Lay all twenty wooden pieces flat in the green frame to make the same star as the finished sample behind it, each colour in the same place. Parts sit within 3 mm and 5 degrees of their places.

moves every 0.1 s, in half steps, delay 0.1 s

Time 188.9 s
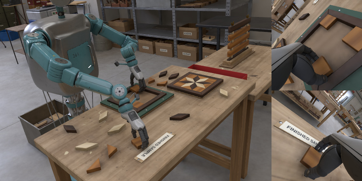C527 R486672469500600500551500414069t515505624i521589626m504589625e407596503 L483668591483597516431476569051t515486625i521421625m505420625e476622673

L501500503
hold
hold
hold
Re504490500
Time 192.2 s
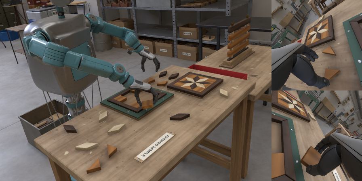C527 R498658529513599500599487506051t515514624i521580626m504580625e409577503 L507655629499600500402499519069t515495625i521411625m504411625e472613706

R530498624504432491500e586444603
R530498620506434491500e574476601
R523500610507440494500e550508578
R516508588503452497500e535530557
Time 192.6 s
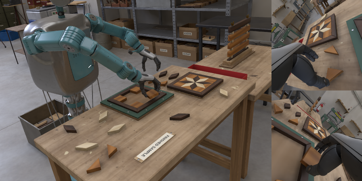C527 R505658558517598512580480557051t515514624i521580626m504580625e428570526 L508656630500600500401500517069t515495625i521411625m504411625e471613707

R509514553503472499500e520532532
R504516523503488499500
R500512504
hold
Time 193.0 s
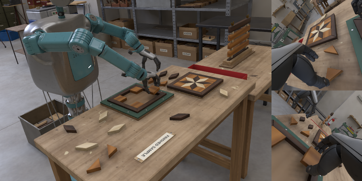C527 R506660568515598516568478570051t515514624i521580626m504580625e431574530 L508656630500600500402500517069t515495625i521411625m504411625e471613707

R500500500
hold
hold
Lt500503500i499496501m500508498
Lt500508500i497490500m501529486
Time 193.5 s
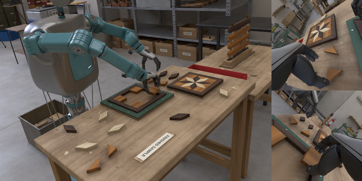C527 R506661568515597516568477570051t515514624i521580626m504580625e431575530 L508655630500600500402500517069t515496625i521410626m504413625e471613707

Lt500514499i495489500m502540468
Lt500514499i495488498m502534457
Lm502517464
Lt500504499
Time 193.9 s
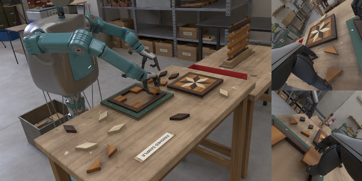C527 R506661568515597516568477570051t515514624i521580626m504580625e431575530 L508655630500600500402500517069t515510624i516397625m506454587e471613707

Lm500501492
hold
R500502500 Lt500492501i500504501m500500499
R498506499 Lt500487501i500509501
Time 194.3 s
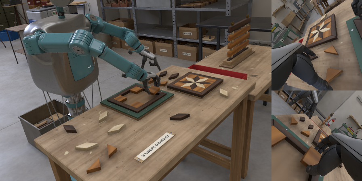C527 R506661568515597516568477570051t515514624i521580626m504580625e431575530 L508655630500600500402500517069t515510623i515396624m506456574e471613707

R494512498500498500500 Lt500486500i500511501
R493514497 Lt500488495i500513496
R494516498501498498500 Lt500488488i500513490
R496520499 Lt500488484i500513484
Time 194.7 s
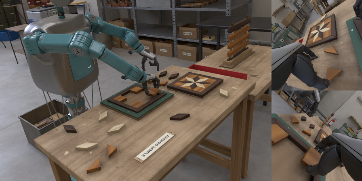C527 R505664568516597517567477571051t515514624i521580626m504580625e430578529 L508655630500600500402500517042t515492620i515414621m506456574e471613707

R500520500 Lt501492495i500504498
R503516499 Lt500501499i500499499
R504512500 Lt500499496i500502494
R505506498 Lt499499497i500503496
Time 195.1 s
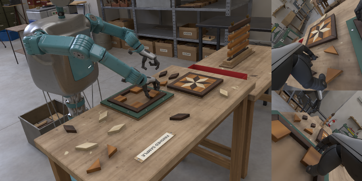C527 R506667568516597517567477571051t515514624i521580626m504580625e430580529 L508655630500600500402500517034t516486613i515418616m506456574e471613707

Lt499496498i500504499m500500497
Lt500499497i500501497m500500501
Lt500501501i500501498m500500501
Lt500499501i500502498m500500499
Lt500501499i500498500m500500501
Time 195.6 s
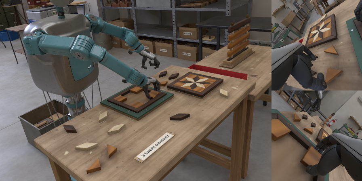C527 R506668568516597517567477571051t515514624i521580626m504580625e431582530 L508655630500600500402500517030t515484610i516423609m506456574e471613707

Lt500498498i500501499m500500499
Lt501496498i501503499m500500497
R501500498 Lt501495499i501505499
Rt499511499m501496500 Lm500500497
Lt500504499i500497499m500500503
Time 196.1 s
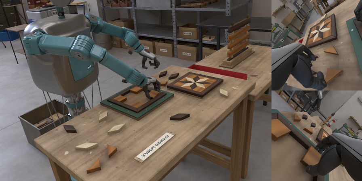C527 R506668568516597517567477571051t515514624i521580626m504580625e431582530 L508655630500600500402500517023t516479607i517427608m506456570e471613707

Li499495499
hold
Rt499509499m500496499
Rt500504500i500497500m500498500 L486500509
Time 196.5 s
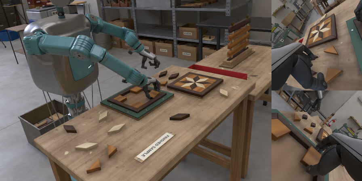C527 R506668568516597517567477571051t515514624i521580626m505580626e431582530 L508655630500600500402500517030t516484607i516422607m506456574e471613707

Rt500499500i500501500m500501500 L466500521
Rt500499500 L480506535
Rt500498500i500502500m500502500 L513514544
R502502501t500498500i500502500m500502500 L553532539
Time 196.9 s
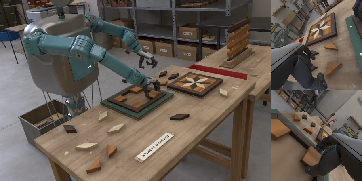C527 R506668567516597517567477571055t515512625i521582626m505582626e431582530 L505657636500600500402500517030t516484607i516422607m506456574e468610713

R503502503t500496500i500504500m500504500 L581552524
R508502507t500493500i500507500m500507500 L568550512
R512500513 L533532504
R509498514 L506514500
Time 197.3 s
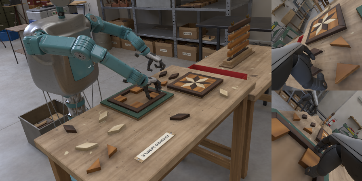C527 R507668568516597517567477571065t515507625i521587626m505587626e431582531 L517665640500600500402500517030t516484607i516422607m506456574e468611713

R505500509
R502500501
R497500497t500501500
R494488493
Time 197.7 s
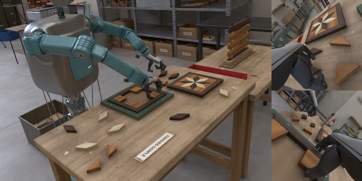C527 R508668570516597517567477571071t515504624i521589626m505589626e432583533 L517666640500600500402500517030t516484607i516422607m506456574e468612713

R492470488500502500500 L500500500
R479452466499510502500
R464440440499520504500
R447452418496530505500
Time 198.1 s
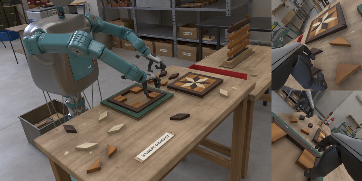C527 R504659562516598515572478566070t515505624i521589626m505589626e427572524 L518666640500600500402500517030t516484607i516422607m506456574e468612713

R433474404496534505500
R426492399498536506500
R424498400498538506500
R425500401497538507500
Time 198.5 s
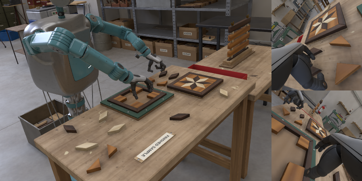C527 R491655544516598509586481548070t515505624i521589626m505589626e415566509 L517666640500600500402500517030t516484607i516422607m506456574e467612713

R429500398497538507500e402512433
R435500394497538507500e399524440
R437504389499536508500e401528452
R445502385500536506500e407534463
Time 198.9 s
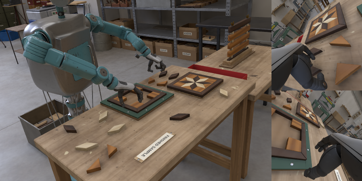C527 R475655518512599503597487519070t515505624i521589626m505589626e389570492 L517666640500600500402500517030t516484607i516422607m506456574e467611713

R450500383500538506500e414538472
R454502378499538508500e429524482
R459500371499538508500
R467498368500538506500
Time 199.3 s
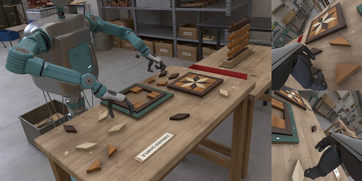C527 R466655496508600500600492495070t515505624i521589626m505589626e376575488 L518666640500600500402500517030t516484607i516422607m506456574e467612713

R471500368500538506500e475510497
R472500366500538506500
R470500365501538507500
R468498375502536505500
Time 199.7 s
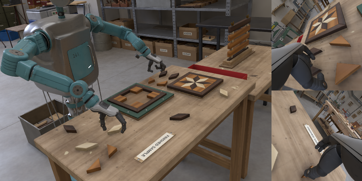C527 R459655467503600499594497467070t515505624i521589626m505589626e370577487 L517666640500600500402500517030t516484607i516422607m506456574e467612713

R470500391500534504500
R477500422500524504500
R489500459499512502500
R497500486
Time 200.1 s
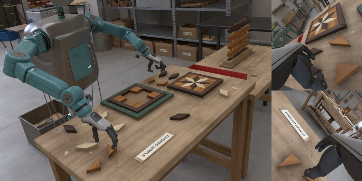C527 R453655447500600501585501448070t515505624i521589626m505589626e372579487 L518666640500600500402500517030t516484607i516422607m506456574e468612713

hold
hold
R500500500
B498494500
B494481500
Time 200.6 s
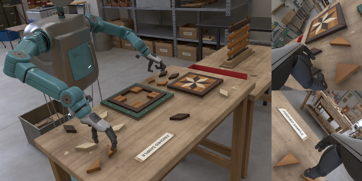C527 R453655446500600500585500448070t515505624i521589626m505589626e372579487 L518666640500600500402500517030t516484607i516422607m506456574e468612713

B490470499
B489468499
B492476499
R505498504
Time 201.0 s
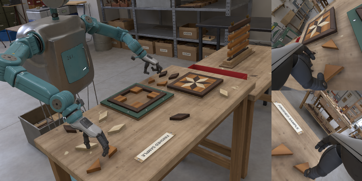C527 R444656437500600500585500448070t515505624i521589626m505589626e364579479 L509666631500600500402500518030t516484607i516422607m506456574e460612705

hold
hold
hold
hold
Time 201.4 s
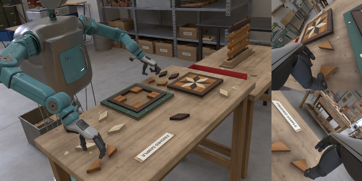C527 R443655436500600500585500448070t515505624i521589626m505589626e362579477 L508667630500600500402500518030t516484607i516422607m506456574e458612703

hold
hold
Rm499500499
Rt500498500i499503500m499491497
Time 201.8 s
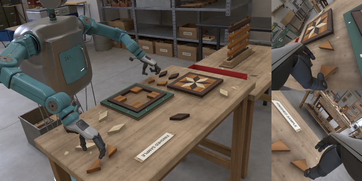C527 R443655436500600500585500448070t515505624i521589626m505589626e362579477 L508666630500600500402500518030t516484607i516422607m506456574e458612703

Rt500492500i497509500m500476488
Rt500486499i495511499m501459467
Rt500486499i495512498m502466459
Ri497508498m501480463
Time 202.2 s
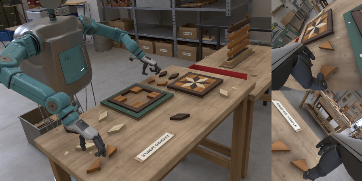C527 R443655436500600500585500448068t515497624i519597626m505563612e362579477 L508666629500600500402500518030t516484607i516422607m506456574e458612703

Rt500496499
Rm501499492
Rt500499500m500500497
Rm500500499
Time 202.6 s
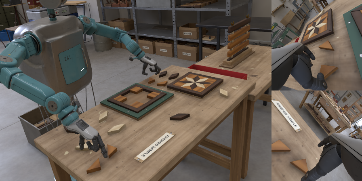C527 R443655436500600500585500448072t515488623i516605624m506544575e362579477 L508666629500600500402500518030t516484607i516422607m506456574e458612703

hold
Rt500510502i499489502 L500504500
Rt500512501i499484500 L501512498
Rt500512501i500484496 L501522498
Rt500509499i500488490 L500532500
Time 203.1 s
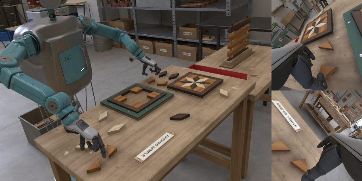C527 R443655436500600500585500448059t515495625i515595625m506544575e362579477 L508667629500600500402500518030t516484607i516422607m506456574e458612703

Rt500510493i501489483 L500536500
Rt500512485i500496492 L500534500
Rt501511484i501497493 L500524500
Rt500506496i500498498m500500499
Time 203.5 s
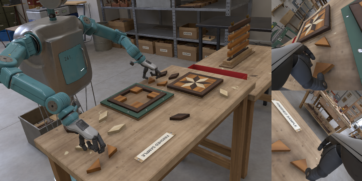C527 R443655436500600500585500448035t516512615i516580611m506544575e362579477 L508675629500600500402500518030t516484607i516422607m506456574e457615701

Rt499498502i500499498m501500500
Rt499500499 L498500499
Rt500502496i500498500m500500499
Rt500506496i500495500m500500497
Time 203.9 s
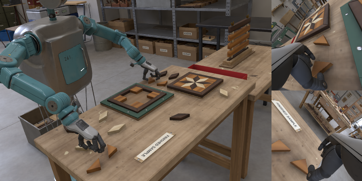C527 R443655436500600500585500448032t515514612i516579609m507544574e362579477 L508676629500600500402500518030t516484607i516422607m506456574e457615701

Rt500499498i500500499m499500500
R499500502t500498501i500501500m500500501
Rt501498498i500503499
hold
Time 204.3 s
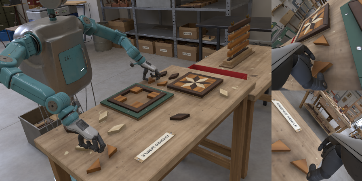C527 R443655436500600500585500448031t516515608i516578608m506544574e362579477 L508676629500600500402500518030t516484607i516422607m506456574e457615701

Rt500501498
hold
R500502500 Lt500498499i500502500
R500512500 Lt501492499i501508500
R502528501 Lt500494500i500503500
R502548501 Lt500497500i500502500m500500499
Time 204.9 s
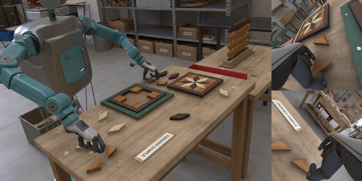C527 R443657436500600500585500448030t516516607i516578608m506544574e362579477 L508676629500600500402500518024t516480606i516426607m506456574e457615701

R500560500 Lt500499500i500503500m500500501
R498548499 Lt501499500i501505500
R500526500 Lm500500501
R501510498 Lt500501500i500500499
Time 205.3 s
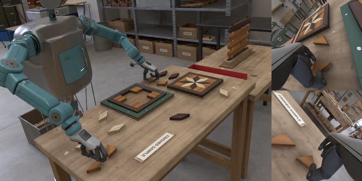C527 R443667436500600500585500448030t516516607i516578608m506544574e366584478 L508676629500600500402500518021t517478607i517429608m506456575e457615701

R500504500 Lt500499499i500502499m500500498
Lt499496499i500504499m500500497
L500498500t500496499m500500497
L500484500t500496499m500500497
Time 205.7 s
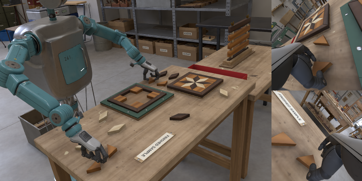C527 R443668436500600500585500448030t516516607i516578608m506544574e366585478 L508675629500600500402500518020t516478606i517429607m506456572e457615701

L501466498t500498499i500503499m500500497
L491446486500504500500m500500497
L474432468500512500500m500500497
L451444439500522500500m500500497
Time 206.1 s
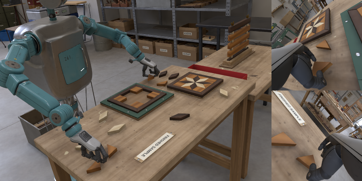C527 R443668436500600500585500448030t516516607i516578608m506544574e366585478 L506667627500600500402500520020t517478606i517429608m506456569e458614702

L430468416500530500500e518514460
L420488403500534500500e518526445
L418494398500536500500e517532436
L416500397499536502500e514534428
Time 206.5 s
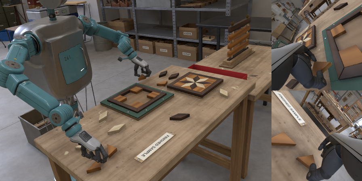C527 R443668436500600500585500448030t516516607i516578608m506544574e366585478 L492661609500600500409500541020t517478606i517429608m506456566e461616695

L417500400499536502500
L420502403500536500500
L426508410500532500500
L448520436500522500500
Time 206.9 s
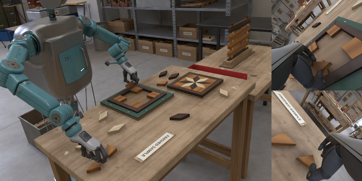C527 R443668436500600500585500448030t516516607i516578608m506544574e366585478 L475661588500600500423500563020t517478606i517429608m506456566e463623678

L473528465500512500500
L489524489499506502500
hold
L500502500
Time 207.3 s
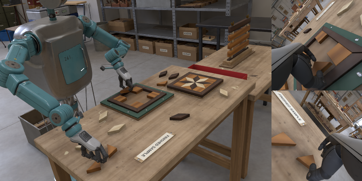C527 R443668436500600500585500448030t516516607i516578608m506544574e366585478 L469666581500600500428500570020t517478606i517429608m506456566e462627671

hold
hold
R500508500500498500500 L501500496498508499500
R499516497500494500500 L505502493498518499500
R501526498 L505504493500522500500
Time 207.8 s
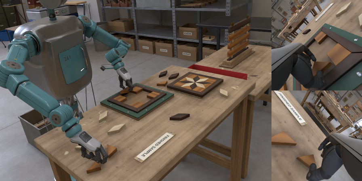C527 R443669436500600500586500449030t516516607i516578608m506544574e367586478 L469666581500600499431500572020t517478606i517429608m506456566e462627671

R500534500 L503504493500518500500
R500530500 L502504494500514500500
R500520500e503522503 L503504497500512500500e509488504
Re497516501 L503502499499508502500
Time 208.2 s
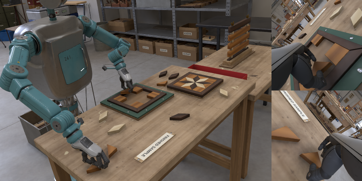C527 R443675436500600500587500450030t516516607i516578608m506544574e368591479 L470667579500600500442500581020t517478606i517429608m506456566e464624672

R498504499 L501502498499506502500
L499508497
L500516500500500500500
L499516504500494500500
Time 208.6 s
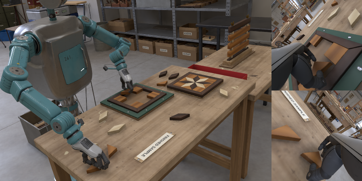C527 R443676436500600500587500450030t516516607i516578608m506544574e368592479 L470669579499600500444500583020t517478606i517429608m506456566e464624673

L496512505500490500500
L495508507500484500500
L494506510500480500500
L494504509501484498500
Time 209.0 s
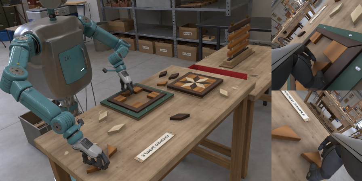C527 R443676436500600500587500450030t516516607i516578608m506544574e368592479 L469671581499600499435500576020t517478606i517429608m506456566e462627673

L495504507501488498500
hold
hold
Rt500501499i500498500
